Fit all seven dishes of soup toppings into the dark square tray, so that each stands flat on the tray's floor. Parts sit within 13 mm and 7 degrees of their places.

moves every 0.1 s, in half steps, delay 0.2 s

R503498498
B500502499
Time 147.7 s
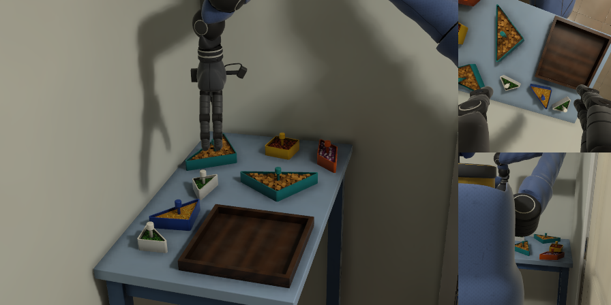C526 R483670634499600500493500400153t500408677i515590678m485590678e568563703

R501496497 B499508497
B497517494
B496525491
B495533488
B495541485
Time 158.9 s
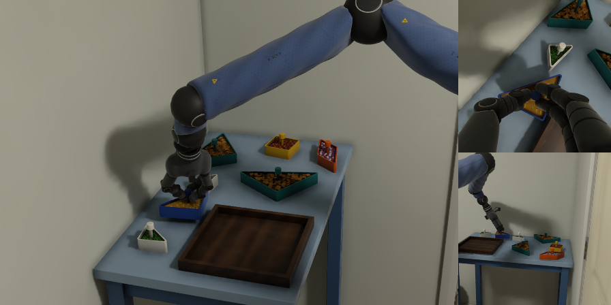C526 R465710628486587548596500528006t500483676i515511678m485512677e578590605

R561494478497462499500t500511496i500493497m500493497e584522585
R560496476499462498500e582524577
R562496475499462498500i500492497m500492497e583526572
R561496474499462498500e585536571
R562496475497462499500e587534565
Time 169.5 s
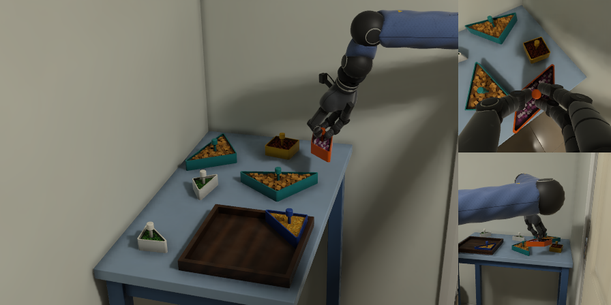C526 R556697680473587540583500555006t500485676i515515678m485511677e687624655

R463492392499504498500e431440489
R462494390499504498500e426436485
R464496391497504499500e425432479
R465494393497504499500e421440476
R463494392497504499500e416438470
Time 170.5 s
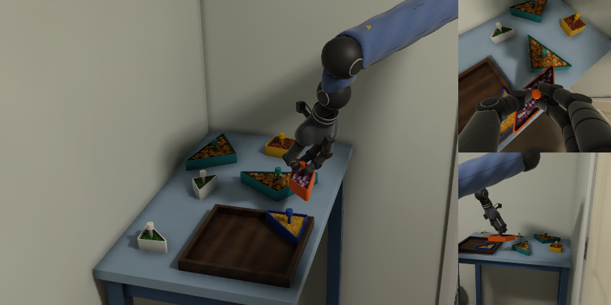C526 R535695620477588541587500549006t500485676i515515678m485511677e640587640

R463496392498504501500e407474452
R465496393e410478448
R465500393499504498500e408482445
R466506397497504499500e410484441
R468518410e421472432
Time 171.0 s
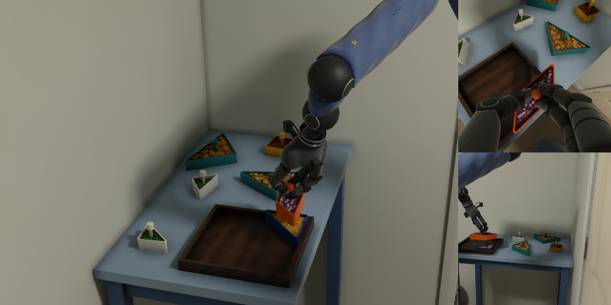C526 R525695592479589542589500545006t500485676i515515678m485511677e614578625

R476526431498502501500e437458428
R487530459e460464443
R498528480e478490474
R501520495
R502512499
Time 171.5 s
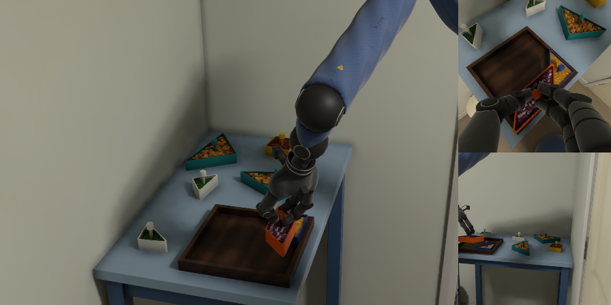C526 R520703576480589541590500543006t500485676i515515678m485511677e598570609

hold
hold
hold
R500502496501498502500
R500506496502498503500
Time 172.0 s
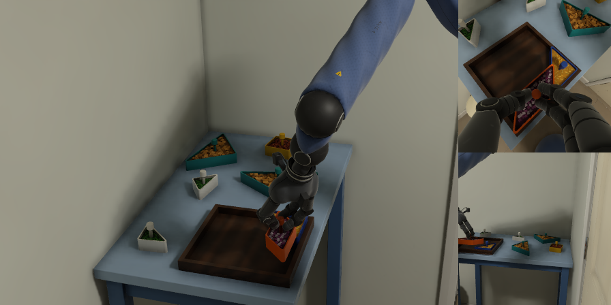C526 R520705576480589541590501544006t500485676i515515678m485511677e597571609

R502508496
R502508496501498502500
R502510496
R501512497
R502518496
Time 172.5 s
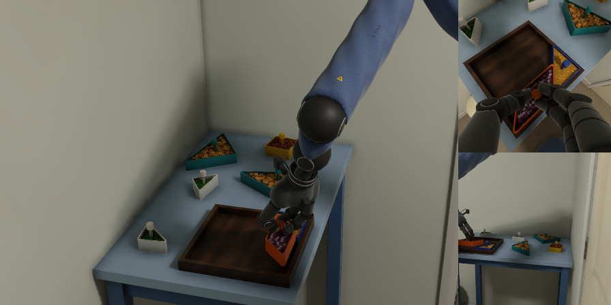C526 R519708576477588541589502545006t500485676i515515678m485511677e596573609

R503524498
R505524497
R505518497
R505512497t500511495m500494498
R505506497
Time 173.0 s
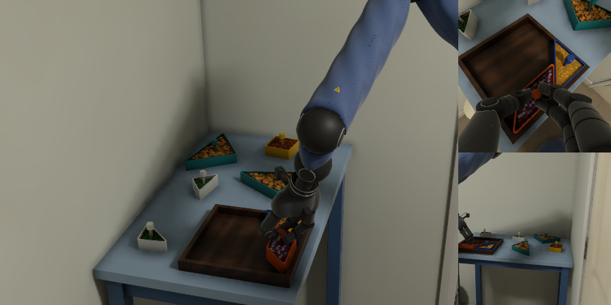C526 R520715576477588541589502545006t500485676i515515678m485511677e593577610

R502502496
Re495500496
hold
hold
R501500497t500505498i500495498m500497499
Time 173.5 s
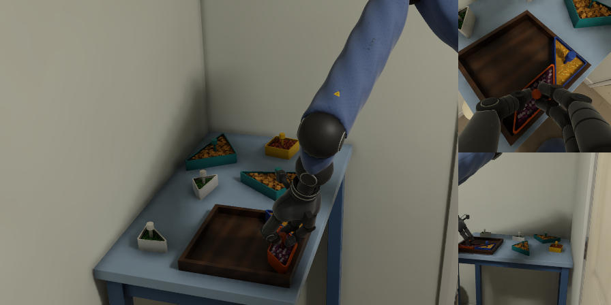C526 R521716576477588541589502545006t500485676i515515678m485512677e593577610

Rt500499500i500499500m500499500
Rt500498500i500502500m500502500
Rt500497500i500503500m500503500
Rt500497500i500504500m500505500
Rt500494500i500506500m500510501
R500496500t500497500i500504500
R499482505t500494500i500505500m500515501
R496462516503502501500m500513501
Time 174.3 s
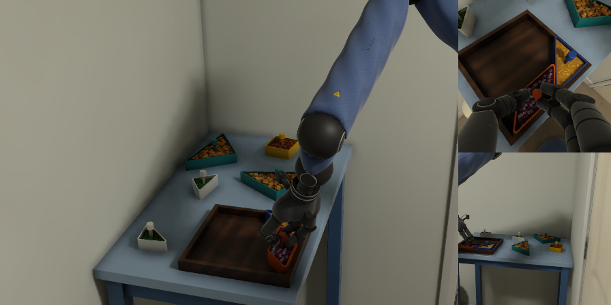C526 R520716576477588541589502545019t500479676i515521678m485518677e593577610

R488450539m500505500e537482516
R482450564500504500500m500499500e548486527
R476458586500504500500
R471466598502504499500m500497500
R470478603503504501500
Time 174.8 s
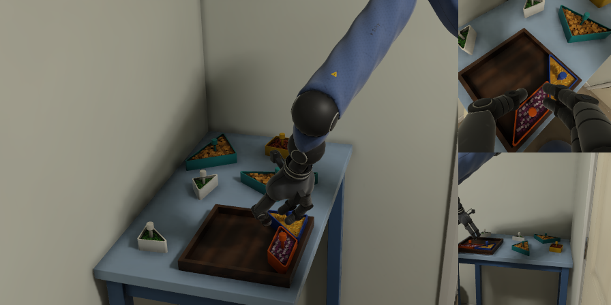C526 R516705590478588542590502543028t500475676i515524678m485526678e603573615

R469482601503506501500e529516530
R469488601503506501500e521518525
R468494604503504501500e517522525
R468496604504504502500e516542535
R471498605504504502500e513558541
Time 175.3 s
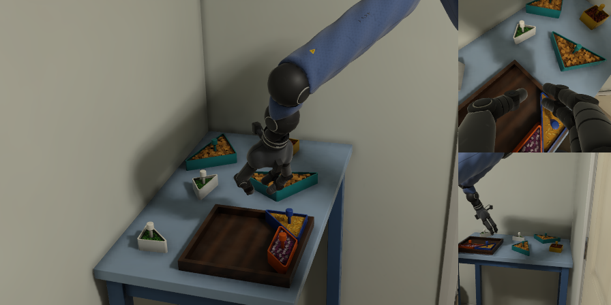C526 R508702615481588544592501539028t500475676i515524678m485525678e610576621

R471500605503506501500
R468498604503506501500
R467494602504504502500e499552526
R469496601504504502500e497558527
R471498605503504501500e489544513
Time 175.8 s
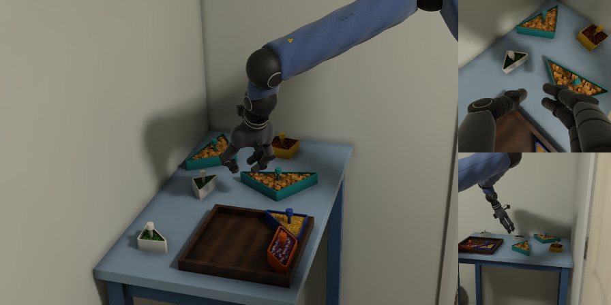C526 R498702647483587546594500535028t500475676i515524678m485525678e612589630

R468496604504504502500e482542508
R467496602504506502500e478554510
R468496604
R468500604503504501500
R467500602504504502500e456554496
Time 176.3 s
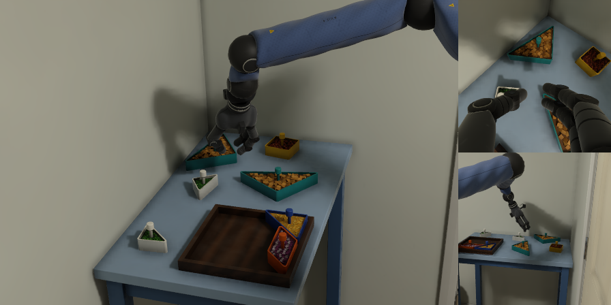C526 R490702677485587547595500530028t500475676i515524678m485525678e608600633

R466502601504504502500e449562492
R470508603505506501500e441560481
R471508589e437564479
R475510572504504502500e440566477
R484512551
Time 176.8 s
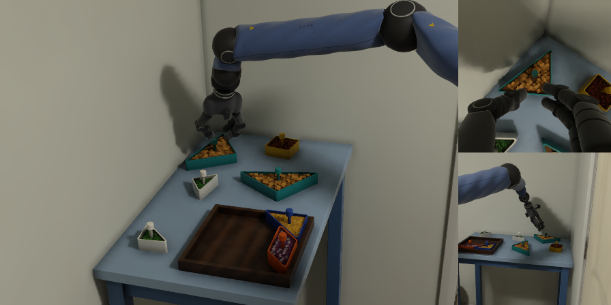C526 R482704703487586549597500526028t500475676i515524678m485525678e598610630

R490512534
R493508516503500501500
R496504505
R499502498
R501500497
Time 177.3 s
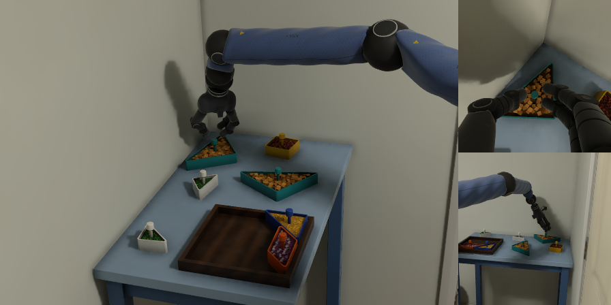C526 R479707714488586549597500525028t500475676i515524678m485525678e588620626

hold
hold
R502496496
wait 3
R502504496i500499500
R502512496t500504499i500496499m500497499
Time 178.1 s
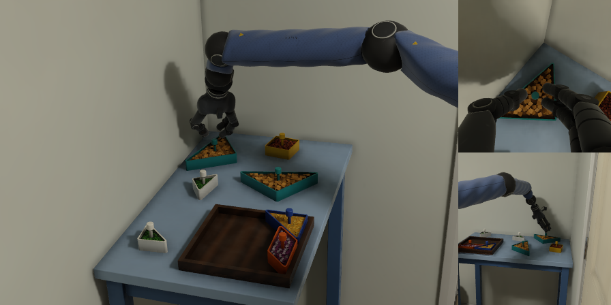C526 R478708714487586550597500525028t500475676i515524678m485525678e588620626

R502522496t500504500i500495500m500496500
R501526497
R501524497t500503501i500496501m500497501
R502520496t500503500i500496500m500496500
R505514497t500504500i500495500m500496500
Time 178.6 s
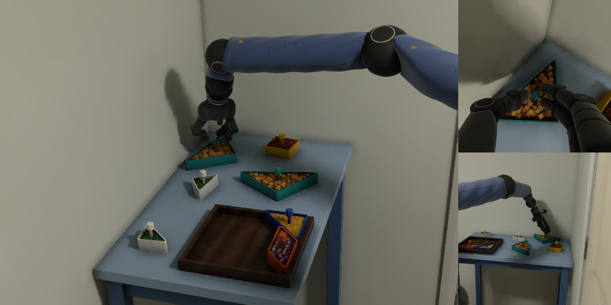C526 R478714715488586550597500524020t500478676i515520678m485521678e588623626

R503508498t500504500i500494500m500495500
Rt500504500i500495500m500496500
Rt500499500i500495500m500496500
Ri500500499m500495500
R502498496
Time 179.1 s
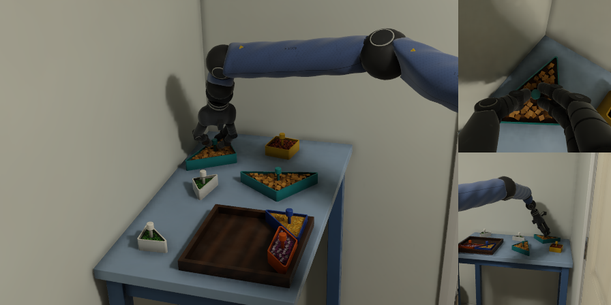C526 R478717715488586550597500524010t500483677i515514679m485516678e588625626

Rm500496500
Rm500495500
Rt500501500i500499500m500499500
Rt500506498i500495499m500496498
Rt500512495i500491497m500492496
Rt500514494i500489496m500490495
R501494495
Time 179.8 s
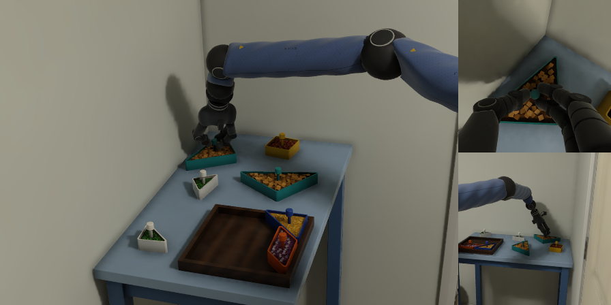C526 R479717715488586550597500525008t500482676i515513678m485511677e588625626

R502476492m500491497
R503456485501496502500t500510497i500492497m500493498
R507436464500488500500t500511496i500491496m500492497
R512428445500480500500t500512495
R512432421500474500500t500513495i500490496m500490496
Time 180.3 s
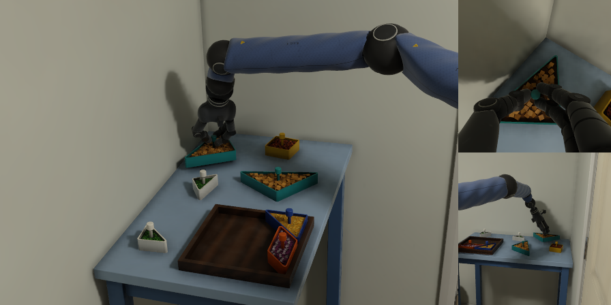C526 R479712713486586550596500527006t500483676i515512677m485510677e590622627

R514444409497468499500
R513460400497464499500
R514470397497462499500
R513480395497462499500
R513486395497462499500e552490521
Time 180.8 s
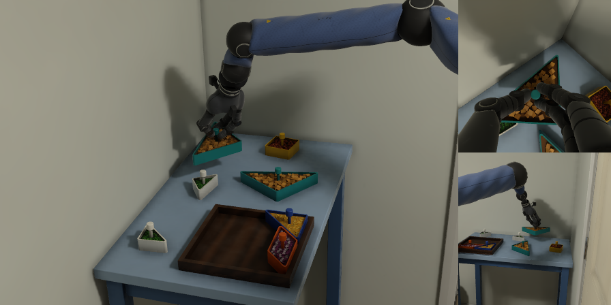C526 R482698690473586544585500552006t500484676i515512677m485510677e610609636

R515494394497462499500e545492518
R513494395497462499500
R513496395497462499500
R513496395497462499500
R513498395499462498500
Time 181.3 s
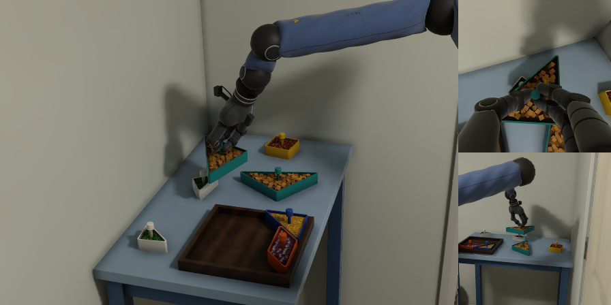C526 R485697662461586532562499578006t500484676i515512677m485510677e625605642

R513498395497462499500
R512496393497462499500e517502506
R513496395497462499500e514498504
R511494396497462499500
R513496395499462498500
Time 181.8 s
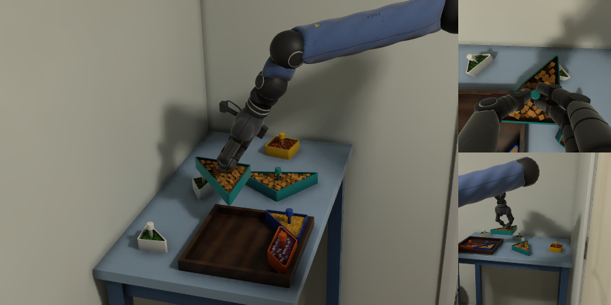C526 R489697632452586516529499596006t500484676i515512677m485510677e634604645

R511498396499462498500
R511500396497460499500
R513500395497460499500e495502499
R513502395499462498500e488498495
R511506396499462498500e481502495
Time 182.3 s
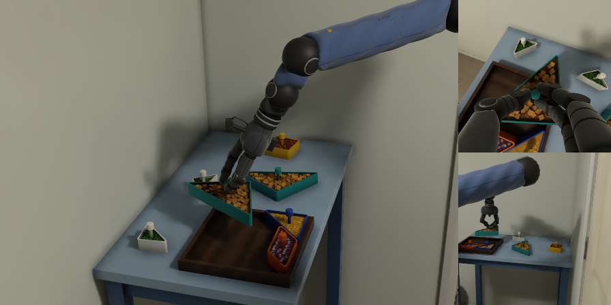C526 R492697604451587498494499600006t500484676i515512677m485510677e634604645

R511510399497462499500e479508496
R510514411497468499500e479508496
R510518425499474498500
R505518446499480498500
R504516463498486501500
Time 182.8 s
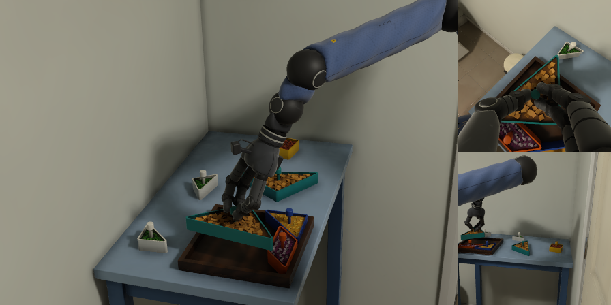C526 R495701579455588484465499594006t500484676i515512677m485510677e628603643

R504512479498492501500
R502508492i500489496m500491497
hold
R501498497
hold
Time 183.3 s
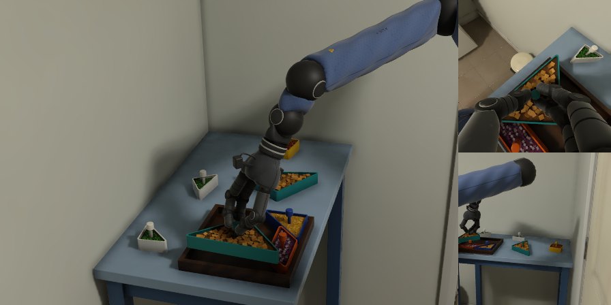C526 R495705574456588480458500591006t500484676i515512678m485510678e626605643

hold
hold
R502498496502498499500
R502502496501496497500
R501504495501496497500
R501506497
